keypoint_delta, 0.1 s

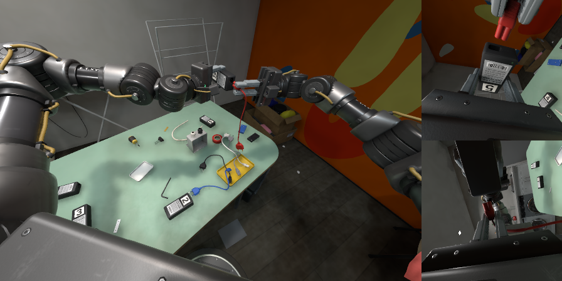R 85 198 411, -95 -9 -29, -8 100 -4, 14. L 34 202 510, 65 8 75, -8 100 -4, 50. Base. Head 14 46. Camera 613, 0 72 70, 100 0 0

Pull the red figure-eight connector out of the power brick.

R501498504497515504499501507 L483503498500501497499520502 B500500500 E499500
